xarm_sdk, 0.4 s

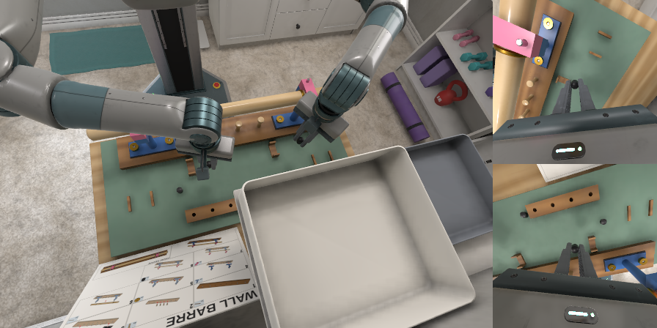R 635 29 134, 1 0 -100, -38 -93 0, 18. L 625 320 153, 0 0 -100, 85 52 0, 18. Base. Camera 838 16 772, -27 18 -95, 25 96 11
right.set_servo_cartesian([634.6, 29.1, 134.0, -179.9, -0.5, -22.2])
right.set_gripper_position(118)
left.set_servo_cartesian([625.3, 320.4, 153.4, 179.8, 0.3, 121.4])
left.set_gripper_position(118)
base.move(0.0, 0.0, 0.0)

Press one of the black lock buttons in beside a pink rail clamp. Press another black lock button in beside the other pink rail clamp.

right.set_servo_cartesian([585.9, -51.7, 220.3, -180.5, 0.0, -10.3])
right.set_gripper_position(1)
left.set_servo_cartesian([569.5, 346.2, 246.9, 180.2, -0.3, 101.4])
left.set_gripper_position(0)
